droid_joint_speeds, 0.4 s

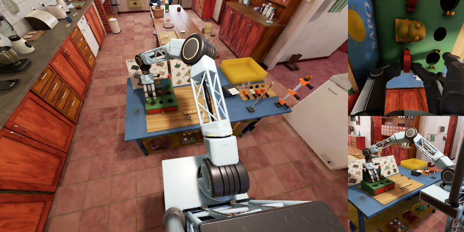R joints 1 58 40 74 -35 66 -142, 797 295 138, -9 -1 -100, -99 -8 9, 0, tips 0 -12 176, 30 99 174, 0 7 178, -30 100 174. Torso joints 560. Base. Camera 12 194 860, 57 -8 -82, -14 -99 0

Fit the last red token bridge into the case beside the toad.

[0.00, 0.01, -0.02, 0.00, 0.01, -0.02, 0.04, 1.00, 0.000, 0.000, 0.000, 0.000, 0.000, 0.000, 0.000, 0.000, 0.000, 0.000, 0.000, 0.000, 0.000, 0.000, 0.000, 0.000]
